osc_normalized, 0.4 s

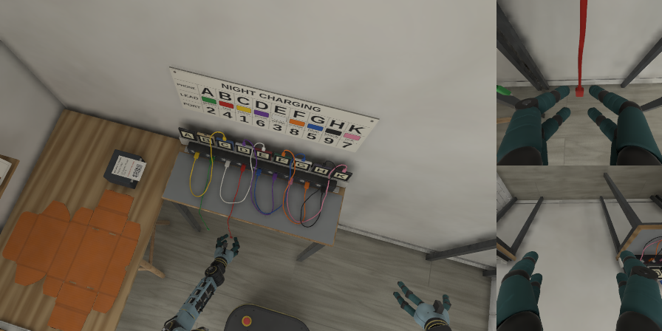R 390 -350 1056, 57 0 -82, 0 100 0, 112, tips 19 -66 131, 19 66 131, -19 66 131, -19 -66 131. L 458 293 490, 78 -3 -63, -4 -100 0, 26, tips 19 21 131, 19 -21 131, -19 -21 131, -19 21 131. Base. Camera 249 139 2227, 32 10 -94, 28 -96 0

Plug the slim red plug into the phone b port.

[0.000, 0.000, 0.000, 0.000, 0.000, 0.000, -1.00, 0.000, 0.000, 0.000, 0.000, 0.000, 0.000, 0.000, 0.000, 0.000, 0.000, 0.000, 0.000, 0.002, -0.002, -0.003, 0.000, 0.000, 0.000, 0.56, 0.000, -0.020, 0.000, 0.000, 0.015, -0.001, 0.000, 0.016, 0.000, 0.000, -0.016, 0.000, 0.000, 0.000, 0.000]
